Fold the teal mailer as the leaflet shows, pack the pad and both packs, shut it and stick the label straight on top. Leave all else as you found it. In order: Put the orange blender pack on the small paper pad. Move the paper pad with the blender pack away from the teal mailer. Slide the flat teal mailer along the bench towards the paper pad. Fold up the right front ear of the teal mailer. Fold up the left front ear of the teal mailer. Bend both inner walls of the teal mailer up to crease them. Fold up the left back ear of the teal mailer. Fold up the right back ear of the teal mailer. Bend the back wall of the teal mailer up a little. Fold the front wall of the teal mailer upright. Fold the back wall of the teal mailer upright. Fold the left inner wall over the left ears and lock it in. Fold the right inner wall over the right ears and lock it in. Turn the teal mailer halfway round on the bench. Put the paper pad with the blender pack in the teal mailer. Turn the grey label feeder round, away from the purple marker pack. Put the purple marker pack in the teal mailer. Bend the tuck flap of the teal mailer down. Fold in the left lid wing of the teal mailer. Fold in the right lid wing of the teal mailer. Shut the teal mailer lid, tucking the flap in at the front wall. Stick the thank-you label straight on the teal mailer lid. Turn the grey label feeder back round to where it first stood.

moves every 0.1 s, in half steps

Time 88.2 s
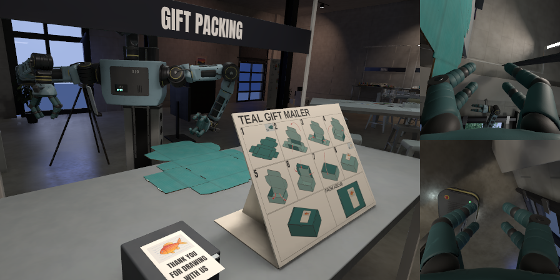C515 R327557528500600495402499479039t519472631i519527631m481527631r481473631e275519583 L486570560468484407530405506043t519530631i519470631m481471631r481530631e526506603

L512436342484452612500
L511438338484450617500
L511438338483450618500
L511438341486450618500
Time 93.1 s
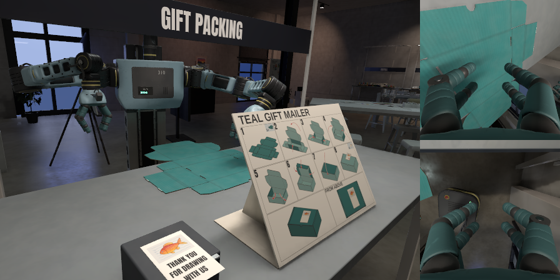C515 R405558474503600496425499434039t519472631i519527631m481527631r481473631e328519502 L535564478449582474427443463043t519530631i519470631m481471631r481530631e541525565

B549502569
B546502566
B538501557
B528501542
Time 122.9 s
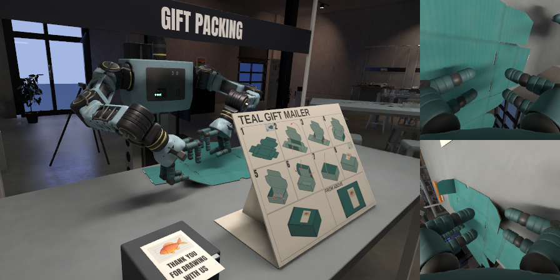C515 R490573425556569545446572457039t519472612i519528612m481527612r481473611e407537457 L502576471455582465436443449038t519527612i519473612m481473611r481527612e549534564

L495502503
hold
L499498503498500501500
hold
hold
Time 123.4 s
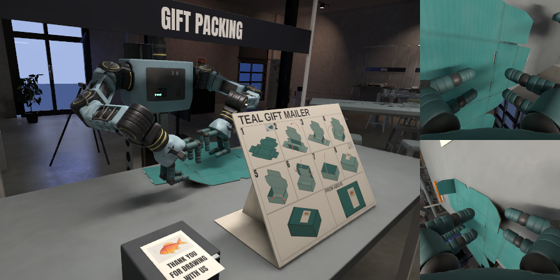C515 R490573425556569545446572457039t519472612i519528612m481527612r481473611e407537457 L501577471455582464436443449038t519527612i519473612m481473611r481527612e549534564

hold
hold
hold
R498496504
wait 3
R495504513500504500500 L502508513500506500500
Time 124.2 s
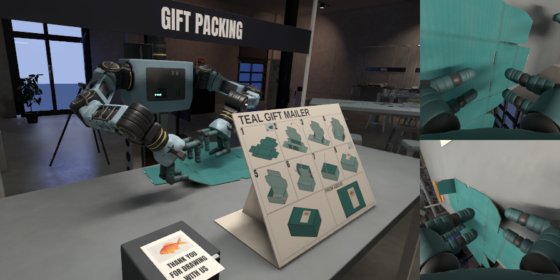C515 R490573425556569545446572457039t519472612i519528612m481527612r481473611e407537457 L501577471455582464436442449038t519527612i519473612m481473611r481527612e549534564

R487510528500510500500 L503520527500514500500
R476524547498518501500e416528508 L506536542500520500500
R468534560500522500500 L507546546500522500500
R470544556500520500500 L506552537502518499500
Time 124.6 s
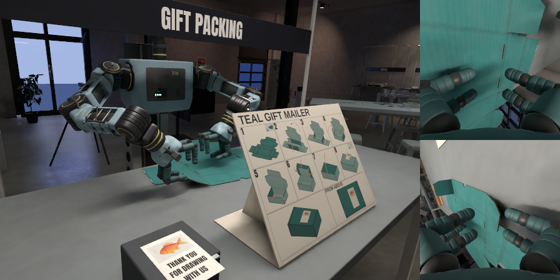C515 R487577431560570540442572461039t519472612i519528612m481527612r481473611e395541459 L502582477452582469431442456038t519527612i519473612m481473611r481527612e550537567

R477550542502514499500 L504548524e498514508
R488544522500508500500 L502538511e497508502
R498536511 L501526504500502500500
R513522513502502499500 L499516503
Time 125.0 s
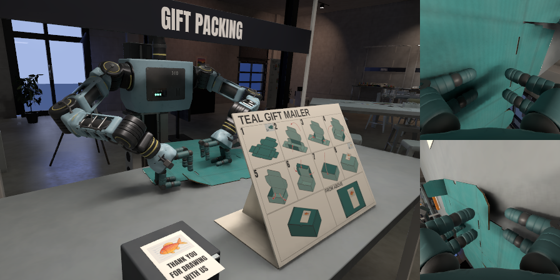C515 R484584436562570536440572465039t519472612i519528612m481527612r481473611e388544461 L502588479451582471429443459036t519527612i519475610m481475610r481527612e550538569

R529514519503500498500
R539506522506500494500 L498510501i500496503m500496503
R540496524504500492500 Li500495503
R529480519505500489500 Li500494504m500494504
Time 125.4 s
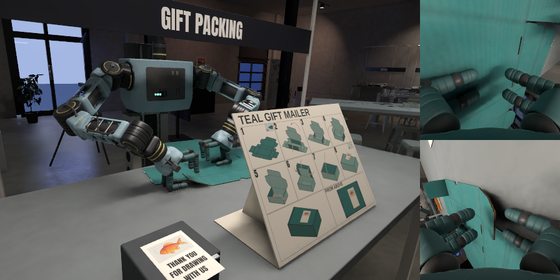C515 R490586440564567537442574467039t519472612i519528612m481527612r481473611e391547462 L503589480451582472429443459034t519527612i519477609m481477609r481527612e550538569

R522464514505500489500 Li500492504m500493504
R516458509505500489500 Li500492505m500492505
R516460509505500489500 Li500491505m500491505
R521466513506500491500 Li500490505m500491505
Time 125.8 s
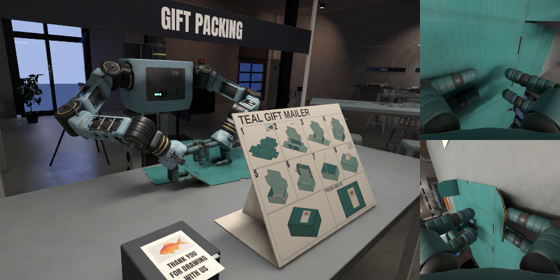C515 R493580442568562539446578469039t519472612i519528612m481527612r481473611e392547462 L502589480451583472428444459035t519527612i519476610m481476610r481527612e550538569

R524470515 Li500490505m500490505
R529476519502500499500 Li500489505m500490505
R533482521498500504500 Lm500489505
R540488524496500508500 Li500489505m500489505
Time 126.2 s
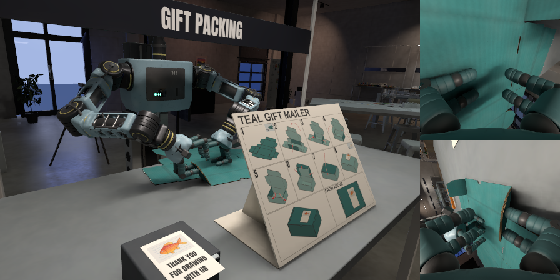C515 R498575444569560540448580470039t519472612i519527612m481527611r481473611e394546461 L502588479451583472428444459036t519527612i519475611m481475610r481527612e550538568

R544494526492500510500 Li500488505m500489505
R547500526492500513500 Lm500489505
R547508526492500513500 Li500488505m500488505
R547516526493500514500 Li500488505
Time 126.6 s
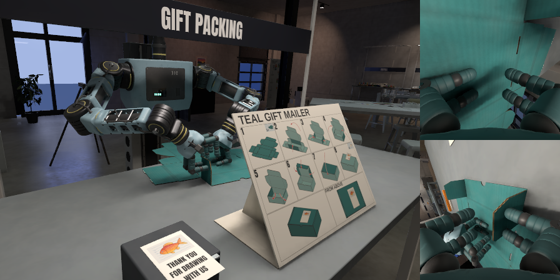C515 R505575449565567537442575467039t519472612i519527612m481527611r481473611e401545460 L502588479451583472428444459037t519527612i519474611m481474611r481527612e550538568

R545526528491500516500 Li500487505m500488505
R540534524490500517500
R532540519488500518500 Lm500487505
R523540513488500518500 Li500487505
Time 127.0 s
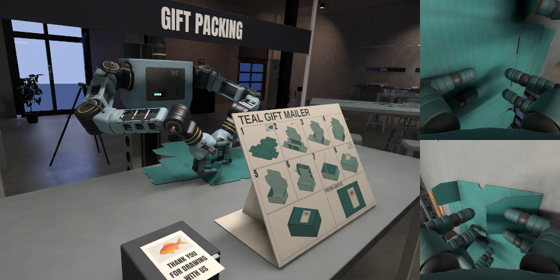C515 R512580452559573534436568463038t519472612i519527611m481527611r481473611e409545461 L502588479451583472428444459037t519527612i519474611m481474611r481527612e550538568

R516536509490500517500 L501512502
R509526506492500513500 L502498503i500486504m500487505
R504516502 L509480506
R497490499498502504500 L523454516m500487504
